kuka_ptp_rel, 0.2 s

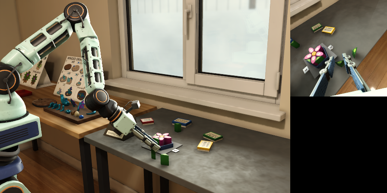R joints 11 53 -46 132 144 54 46, 396 -389 859, 57 -42 -70, -59 -81 0, 30. Torso joints 367. Base. Camera -398 -1093 1343, 71 66 -27, 67 -74 -4

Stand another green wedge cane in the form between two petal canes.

PTP_REL {A1 -0.81, A2 -3.38, A3 -1.24, A4 0.52, A5 -2.51, A6 -2.30, A7 0.88}
GRIP(0.0)
